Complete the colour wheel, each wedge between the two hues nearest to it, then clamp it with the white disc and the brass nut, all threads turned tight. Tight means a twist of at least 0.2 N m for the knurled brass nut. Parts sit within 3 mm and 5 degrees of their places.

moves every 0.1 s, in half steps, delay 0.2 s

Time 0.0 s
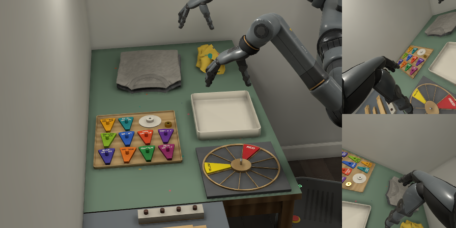C532 R519716761499600499404500529096t517487622i529606624m506607625r482607621e598686823 L540717647500600500596500472096t517513622i529394623m506393625r482393621e625730621

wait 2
Lr501511501
Lr504542495
Lr505563468
Lr504551450
Lr501524457
hold
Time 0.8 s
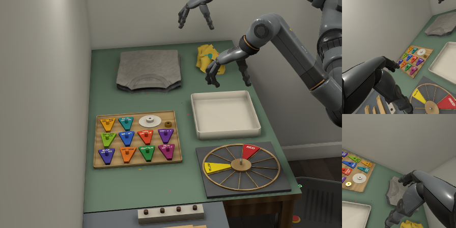C532 R519716761499600499404500529096t517487622i529606624m506607625r482607621e598686823 L540717647500600500596500472096t517513622i529394623m506393625r486437614e625730621

Lr500501493
Lm500501500r500499495
Lt500494502i499506501m500506500
L500502500t500489502i499511501m500512500
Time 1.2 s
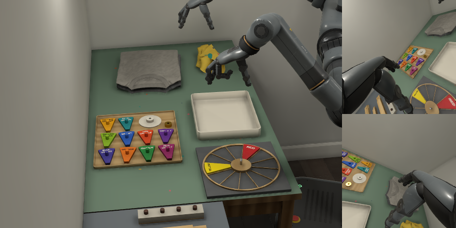C532 R519716761499600499404500529096t517487622i529606624m506607625r482607621e598686823 L540717647500600500596500472096t517513622i529394623m506393625r487461571e625730621

L500504500t500488501i499511501m500512500
Lt500489500i499512500m500512500
Lt500490500i499512500m500512500
Lt500488500i499511500m500512500
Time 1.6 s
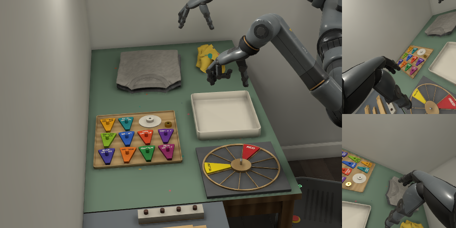C532 R519716761499600499404500529096t517487622i529606624m506607625r482607621e598686823 L540717647500600500596500472082t517503624i528405625m506404625r487460567e626731621

Lt500487500i499511500m500512500
Lt500489500i499512500m500512500
Lt500490500i499512500m500512500
R500494500 L500494500t500491500i499506500m500510500
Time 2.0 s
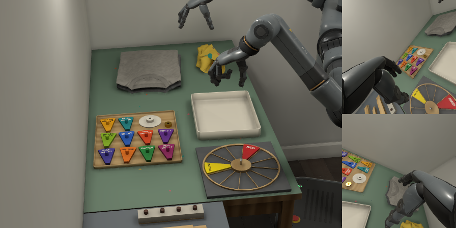C532 R519716761499600499404500529096t517487622i529606624m506607625r482607621e598686823 L540717647500600500596500472054t517489624i527419625m506418625r487460567e626731621

R500484500e500484500 L500484500t500491500i499506500m500505500e500484500
R502470500e500470502 L502470500t500499499e502470500
R502460500e500458502 L502458500t501490497i499509498m500507498r500500498e502460500
R502450502e500454500 L502450502t500498500i500501500m500501500r500500499e498452500
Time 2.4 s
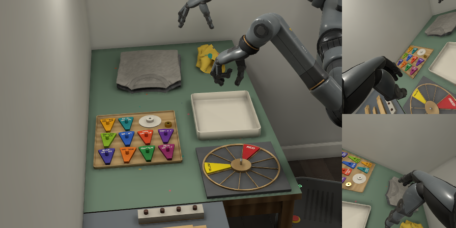C532 R519715760499600499404500529096t517487622i529606624m506607625r482607621e598685823 L540716647500600500596500472031t517478624i526430625m506431625r487460567e625729621

R500444502e502450498 L500444502t500493499i500503499m500503499r500500499e496448500
R500450500e500454498 L500450500t501488497i500505498m500505498r500500497e498454500
R500454500e500456498 L500454500t499502501i500498501m500498501r500500501e498456500
R500460500e500458500 L500460500i500496501e500460500
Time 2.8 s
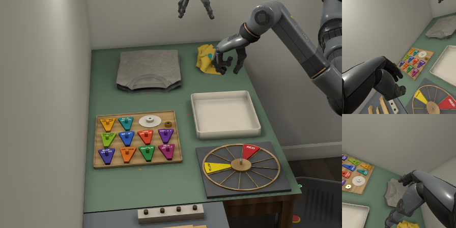C532 R519704761499600499404500529096t517487622i529606624m506607625r482607621e598675823 L540705647500600500596500472021t517472623i525435624m506434624r487460566e625719621

R500460500e500460500 L500460500t499508502e502460500
R500460500e500460500 L500460500i500498500e500460500
R500460500e500460500 L500458500e500460500
R500460500e500460502 L500460500e500460500
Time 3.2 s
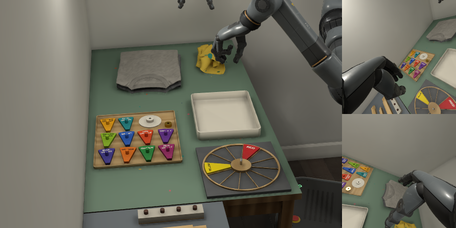C532 R519696761499600499404500529096t517487622i529606624m506607625r482607621e598666822 L540697647500600500596500472022t517472623i525434625m506433625r487460566e625710621

R500458500e500458502 L502458500e502458500
R502454500e500454500 L502454500e500456500
R502454500e500454500 L500454500e500454500
R500462502e500458502 L500462500e504458500
